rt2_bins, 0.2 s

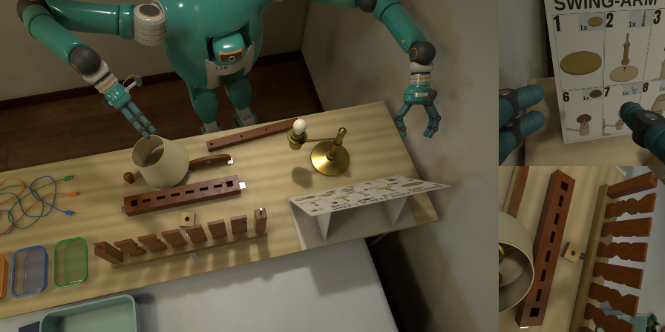R 357 -377 328, 59 28 -76, 78 6 63, 126, tips 0 -94 133, 12 92 134, -12 93 134. L 715 362 270, 71 -34 -61, -43 -90 0, 60, tips 0 39 145, 12 -38 147, -12 -38 147. Base. Camera 983 -358 1217, -38 20 -90, 45 89 0

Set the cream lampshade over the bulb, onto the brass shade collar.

0 114 109 105 173 154 102 0 128 128 128 128 128 128 128 128 128 128 128 128 128 128 128 135 128 128 128 128 128 128 128 128 128 128 128 128
